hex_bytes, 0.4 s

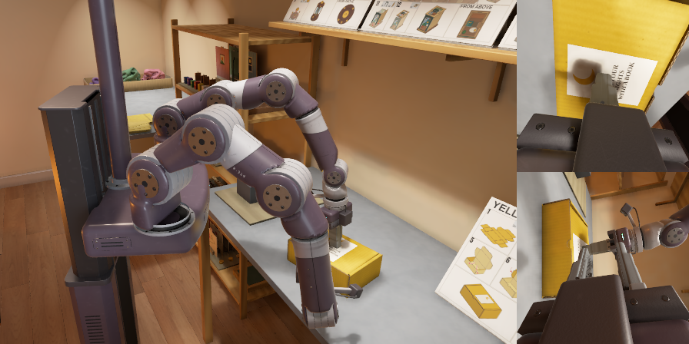R 149 599 866, 7 6 100, 0 -100 6, 37. L 236 669 1017, 9 100 -1, -75 6 -66, 0. Base. Camera 756, 1 40 92, 100 -2 0

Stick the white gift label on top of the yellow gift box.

7EF8017FE8008008009A780D87A75D7E07E87FFFE8800800800
